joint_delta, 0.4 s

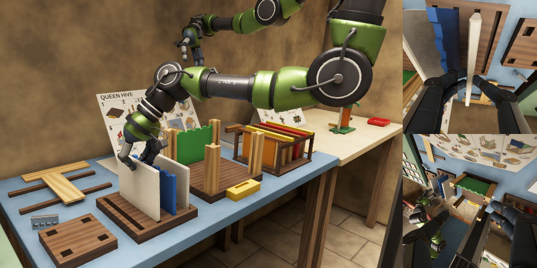R joints 17 50 40 69 -112 100, 657 -237 369, -27 50 -82, -14 -86 -48, 75, tips 0 -46 146, 12 46 147, -12 46 147. L joints 0 1 89 -31 -62 -96, 561 243 149, 30 -18 -94, 38 92 -6, 5, tips 0 11 145, 12 -11 146, -12 -10 147. Torso joints 815. Base. Camera 114 828 455, 40 -87 -29, -90 -43 3

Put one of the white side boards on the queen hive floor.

R500500499500500500501t500500500i500501500m500501500 L501499530508475482495t500486493i500512495m500513495 B500500500
